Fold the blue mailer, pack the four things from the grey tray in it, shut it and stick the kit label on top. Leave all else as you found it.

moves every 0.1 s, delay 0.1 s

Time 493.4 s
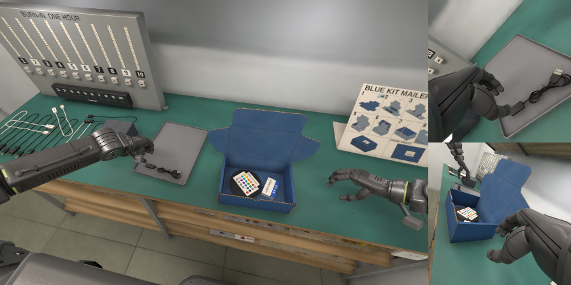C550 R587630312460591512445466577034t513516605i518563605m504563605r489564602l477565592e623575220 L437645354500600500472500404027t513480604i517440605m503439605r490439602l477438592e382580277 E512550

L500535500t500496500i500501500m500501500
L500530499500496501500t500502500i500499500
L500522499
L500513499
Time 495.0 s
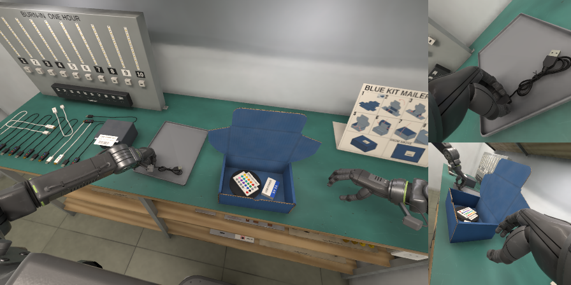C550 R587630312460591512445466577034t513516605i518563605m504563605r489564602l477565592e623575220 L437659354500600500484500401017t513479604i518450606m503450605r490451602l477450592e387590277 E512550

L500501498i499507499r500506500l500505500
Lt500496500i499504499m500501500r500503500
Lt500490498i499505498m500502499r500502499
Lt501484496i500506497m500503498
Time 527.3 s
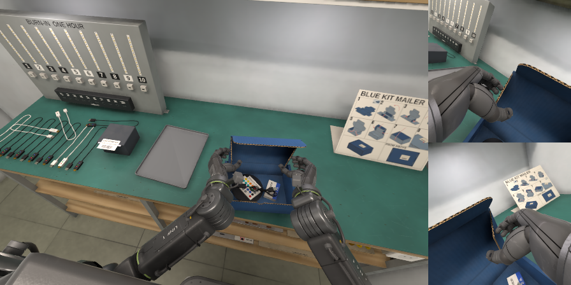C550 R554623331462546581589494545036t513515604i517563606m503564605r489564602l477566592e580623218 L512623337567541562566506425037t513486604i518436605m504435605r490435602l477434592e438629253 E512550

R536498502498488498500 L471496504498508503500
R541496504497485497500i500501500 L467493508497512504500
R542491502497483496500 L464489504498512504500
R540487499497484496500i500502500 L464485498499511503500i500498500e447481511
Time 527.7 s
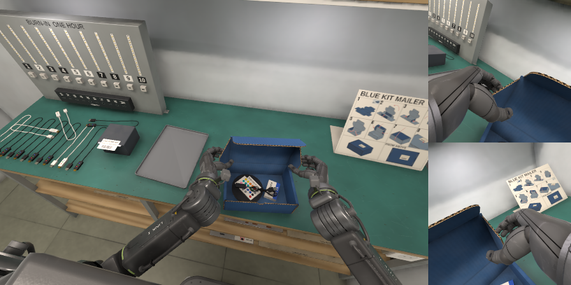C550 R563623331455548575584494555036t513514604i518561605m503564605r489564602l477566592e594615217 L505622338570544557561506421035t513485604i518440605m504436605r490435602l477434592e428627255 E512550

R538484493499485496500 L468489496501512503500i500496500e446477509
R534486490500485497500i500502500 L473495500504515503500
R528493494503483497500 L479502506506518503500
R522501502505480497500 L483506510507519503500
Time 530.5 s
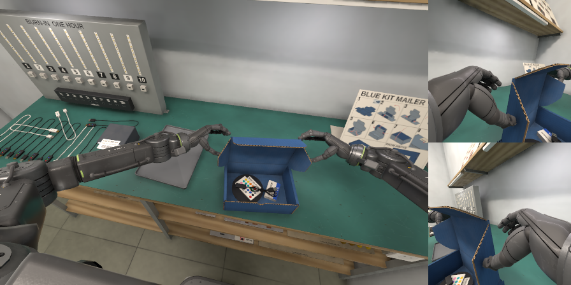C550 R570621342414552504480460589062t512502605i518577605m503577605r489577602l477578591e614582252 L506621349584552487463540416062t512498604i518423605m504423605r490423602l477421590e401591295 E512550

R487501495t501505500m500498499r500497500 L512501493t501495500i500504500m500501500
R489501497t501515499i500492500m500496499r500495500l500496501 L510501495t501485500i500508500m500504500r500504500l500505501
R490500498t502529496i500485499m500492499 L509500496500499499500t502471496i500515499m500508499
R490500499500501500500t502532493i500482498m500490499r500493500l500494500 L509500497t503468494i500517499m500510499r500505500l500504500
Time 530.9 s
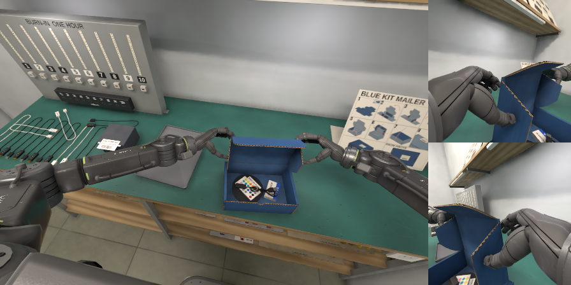C550 R565622341414552504480460589053t512508604i517572605m503574605r489573602l477574592e614583251 L510622346584552487462540416053t512493604i518429605m504426605r490426602l477425592e403592295 E512550

R489500499500502500500 L510500497500498499500t503471492i500515498m500512499
R488501499500503500500t502510497i500492499m500497500l500498500 L511500498500497500500t501513502i500495501m500502501r500505500l500504500
R487501500500504500500t501500501i500497500l500499500 L512500498500495500500t500521503i500491501
R487501500500506501500t500490503i500501501m500500501r500498500l500498500 L513501499500494500500t500522503i500492501m500499501r500505500l500505500
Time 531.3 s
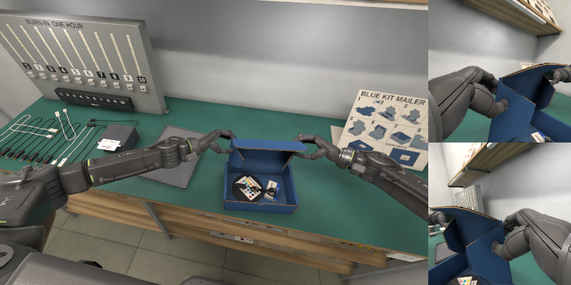C550 R562622341415552505482460590017t513532600i517560604m503564604r489567602l477569592e614583250 L513622346585551488464540416019t513471602i518441605m504438604r490431602l477430592e405594295 E512550

R488501501500507501500t499484504i500503501m500499501r500497500l500496500 L511501500500493499500t501512500i500499500l500503500
R489501501500507500500t499487503i500500501m500497501r500495500l500495500 L509501501500492499500t501503500i500503500m500503500
R490501502501507500500t500491502 L507501501500492499500t501498500i500501500m500501500r500504500l500504500
R492501502501507500500t501498500i501500500l500499500 L506500501501492500500t501488499i500503499m500502499r500505500l500505500
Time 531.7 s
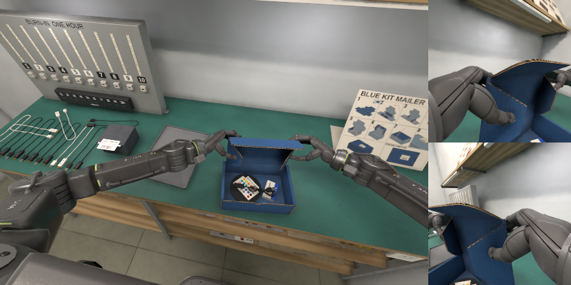C550 R559623342415551511488460591032t512519604i517563605m503563605r489564602l477565592e614585249 L517623346586551494470540413046t512494604i518435605m504437605r490436602l477434592e407599294 E512550

R493501502500507501500t501507499i500496499r500495500l500495500 L505500501501493500500r500504500
R493501502500506501500t502511498m500499499r500495500l500495500 L505500501500494499500t501490500i500503500r500503500
Rt501509498i500495499l500495500 L503500501500496499500t501492500i500503500m500502500r500503500l500503500
Rt501507499i500494499m500499500 Li500503500
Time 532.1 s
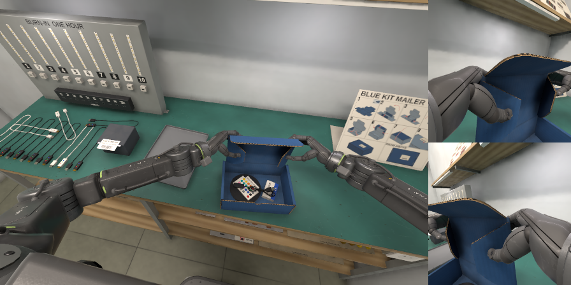C550 R557623343416551518495460592030t512519604i517562605m503561605r489558602l477560592e614586247 L519623347586551501477540411035t512486604i518438605m504439604r490441602l477439592e410603291 E512550

R498499499500501500500t501507499i500493499m500499500r500499500 Lt501495499i500504499m500503500r500503500l500503500
Rt501508499i500493499m500498500 L500500499500499500500t501494499i500504500m500504500r500503500l500503500
Rt501509498i500493499m500498500r500499500l500499500 Lt501493499i500505500m500504500l500503500
Rt501510498i500492499m500497500r500498500l500498500 Lt501491499m500503500r500502500
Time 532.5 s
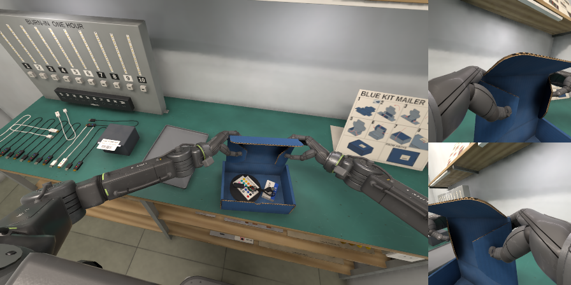C550 R556623343416550519497460592025t512523604i517560605m503560605r489556602l477558592e613587247 L519623347586551503479540411028t512482604i518441605m504442605r490444602l477442592e411604291 E512550

Rt501511497i500491498m500497499r500498500 Lt501490498i500506499m500503500r500502500l500503500
Rt501511497m500497499r500498500l500498500 Lt501489498i500507499m500504500r500503500l500503500
Rt500507499i500493499r500498500l500498500 Lt500490497m500504499r500503500l500503500
Rt499501500i500495500m500500501 Lt500492498i500506498m500504499r500503500l500503500
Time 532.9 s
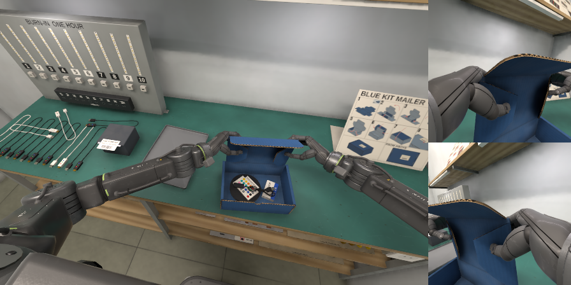C550 R556623343416550519497460592016t513528603i517557605m503556604r489554602l477556592e613587247 L519623347586551503479540411017t513475603i518445605m504446605r490447602l477446592e411604290 E512550

Rt499499501i500496500r500498500l500498500 Lt499498500i500504499m500502500r500503500l500503500
Rm500500501r500498500l500498500 Lt499501501i500503500
Rt499499500r500498500l500498500 Lt499502501i500502500r500502500l500502500
Ri500498500 Lr500502500
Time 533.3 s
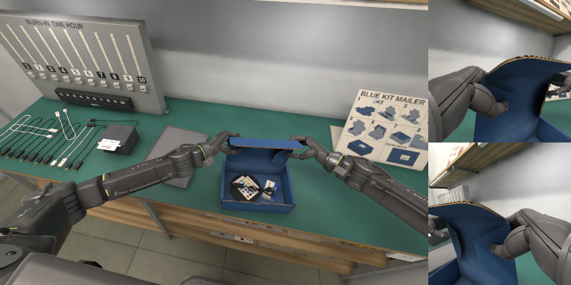C550 R556623343416550519497460592017t513527604i518556605m503556605r489552602l477554592e613587247 L519623347586551503479540411012t513473603i518447605m504450604r490451602l477449592e411604291 E512550

Rt499499500 Lt500501501l500502500
hold
Lt500501500i499501500m500500501
Lt499500500
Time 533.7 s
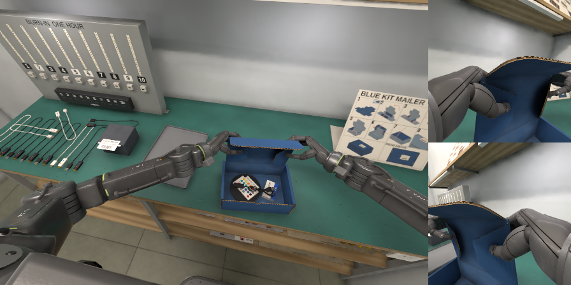C550 R556623343416550519497460592018t512525604i518556606m503556605r489551602l477553592e614587247 L519623347586551503479540411015t513476604i518447605m504450604r490453602l477451592e411604291 E512550

Li500501500
Rt500499500
Ri500499499 Li500501500
R499500499501498500500t500501500i500499500 L497499499501501500500t500499500
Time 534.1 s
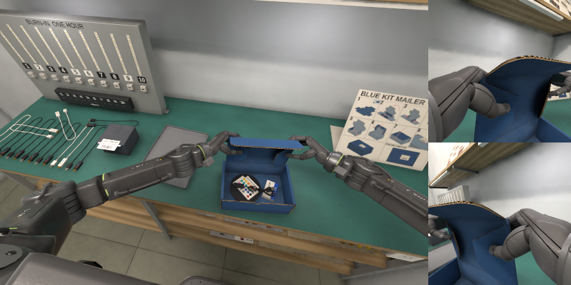C550 R556623343416550519497460592019t512524604i518556606m503556605r489551602l477553592e614587247 L519623347586551503479540411016t512477605i518446605m504449605r490453602l477452592e411604291 E512550

R499500497501496499500t500501500i500501500m500501500r500501500l500501500 L495499498501503500500t500500499i499500500
R499499496501495499500t500499500i500501500m500502500r500502500l500502500 L492499497501504500500t500501500i500499500m500499500r500499500l500499500
R499499496501494499500t500501500i500499500m500501500r500501500l500501500 L491499496501505500500t500499500i500501500m500499500r500499500l500499500
R499498496502494499500t500499500i500499500m500501500r500501500l500501500 L490499496502505500500t500499500i500501500
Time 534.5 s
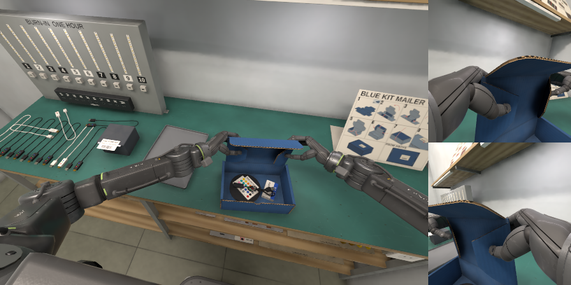C550 R556623343416551517494459591022t512523604i518559606m503557605r489552602l477553592e613586248 L518623347586551501477541412019t513478604i517444606m504449605r490453602l477452592e410603291 E512550

R500498496502494499500t500499500i500499500m500502500r500502500l500502500 L490498495502505500500t499500500i500500499m500499500r500498500l500498500
R502498496501494500500t500492500i500505499m500507500r500510500l500509500 L490499496501505500500t499506500i500494499m500491500r500491500l499491500
R504498497501494500500t500497500i500501499m500502500r500506500l500506500 L491498497501505500500t499501500i500497499m500494500r500493500l500493500
R505498498500494500500t500492500i500504499m500505500r500509500l500509500 L492498499500505501500t500504499i500495499m500493500r500490500l500491500
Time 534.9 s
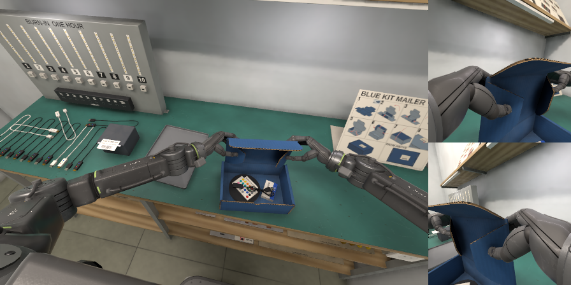C550 R556623341415551512488458590028t512520604i518562606m503560605r489555602l477557592e613586249 L515623345586551497472542414025t513481605i517441605m504446606r490449602l477448592e407601291 E512550

R505498499500494499500t500495500i500501499m500502500r500504500l500504500 L492498500500505501500t500501499i500499500m500498500r500495500l500494500
R505498499501495498500t500490499i500506499m500508500r500508500l500508500 L493498500500506501500t500507499i500494500m500494500r500491500l500490500
R504497499502497498500t501494499i500503499m500503500r500503500 L493498500501505500500t500503499i500498500m500497499r500496500l500495500
R503495498506501495500t501490499i500507499m500507500r500507500l499507500 L494497499503503501500t500508499i500494500m500492500r500492500l500492500
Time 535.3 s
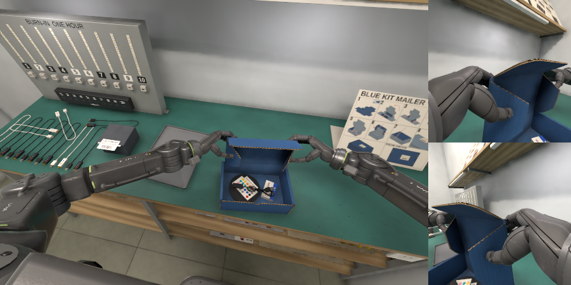C550 R558622341415552507481458589041t512512604i518567605m503565605r489564602l477566592e613584250 L513622345585552492467542415036t513487604i517436605m504439606r490439602l477437592e405597293 E512550

R501494497510505492500t501493500i500502500m500503500r500504500 L496496498507501501500t500505500i500499500m500497500r500497500
R500493495514508490500t501489500i500506501m500508500r500509500l500504500 L498494497511498502500t500510500i500494500m500492500r500492500l500492500
R499492495516510488500t501494500i500501501m500503500r500504500l500503499 L499493496515495503500t500506500i500497500m500497500r500496500
R498492495517511488500t501492500i500506501m500508500r500508500l500506498 L500492496518493504500t500510500i500492500m500492500r500492500l501496499
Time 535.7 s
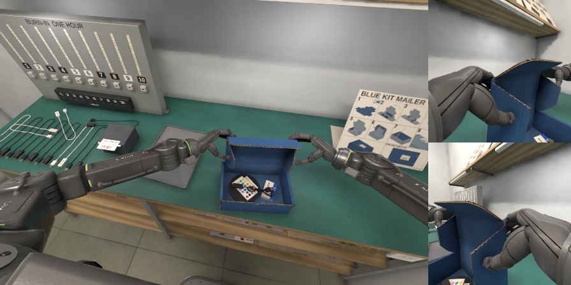C550 R559621341419557514481451585058t513502604i518573605m503572605r489571602l477573592e615584247 L512621345585553494465547419050t512494604i517432605m504432605r490432602l477428592e403596292 E512550

R498492495517511488500t500501500i500503500m500503500r500504500l500504499 L500492496519493504500t501505500i500497500m500496500r500496500l500499500
R498492495517511488500t500499501i500506500m500506500r500507500l500506498 L499491496519493504500t501509499i500493500m500492500r500492500l500494498
R498492496517511488500t500502501i500503500m500503500r500503500l500503499 L499491496519493504500t501502500i500497500m500496500r500496500l499495498
R497492496517511487500t500498501i500505500m500505500r500505500l500504498 L499492495519493503500t500503501i500493500m500492500r500493500l500493497
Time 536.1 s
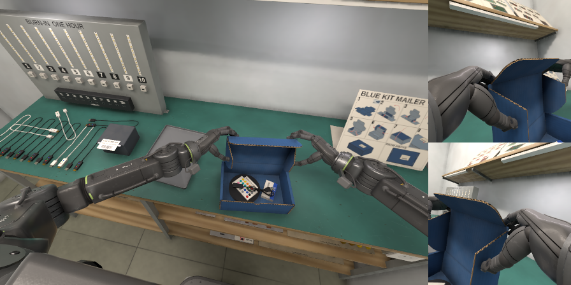C550 R559619340431563535483439577068t513497604i518578605m503578605r489579603l477579590e616586240 L512619345582556511468561428066t513504604i518425605m504425605r490424602l477424592e404603286 E512550

R497493496518511487500t500499500i500502500m500502500r500502500l500502499 L499493495520493503500t500497501i500497500m500497500r500497500l500497499e511523476
R497494494519508489500 L500494494521496502500
R498496492521504492500i500498500m500498500l499500500 L499496492521499501500i500502500m500501500r500501500l499499500
R499498491522501494500t500502500i500499500m500499500r500498500 L499499491521501501500t500497501i500501500r500502500
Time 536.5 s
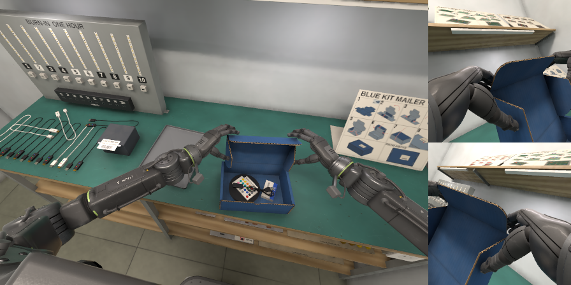C550 R559617340445563555482427566074t512495605i518582605m503582605r489583603l477581589e613593233 L511617344578555529470575441073t512505604i518419605m503419605r490419602l477420590e407610278 E512550

R499500490523499496500t501511502i500494501m500497500r500497500 L499500491521502501500t500488502i500506501m500503500r500502500l500501501
R499500491520498497500t501521501i500490501m500494500e471534485 L499501492519502501500t501478501i500511501m500506500
R499501492517498497500t501527500i499487501m501492500r500494500l500497501e476527489 L499501493515501500500t502467497i500517500m500509499r500505500l500505502
R499500495511499498500t501519499m500495500 L499501495510501500500t502467494i500518499m500509499l500503501
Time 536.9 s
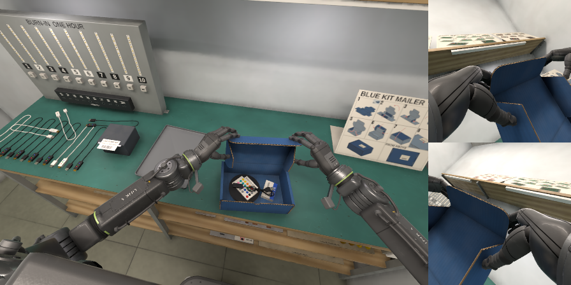C550 R559616338449551569477414546061t513504606i518576606m503578605r489580603l477580590e605605227 L511616342579547540468586460058t512494606i517424606m503422605r490421602l477421590e414619267 E512550

Rt501509498i500493499m500495499r500493500l500494501 Lt501484497i499511500m500504500
R499500499t501506497i500489498m500489499r500489500l500491500 L499500499t501491496i499518497m500514499r500507500l500506500
Rt500501498i500492498r500485500l500488500 Lt500501499i500514497r500512500l500510500
Rt500498500i500495499m500493500r500487500l500489499 Lt499504500i500512498m500510499r500516500l500514499
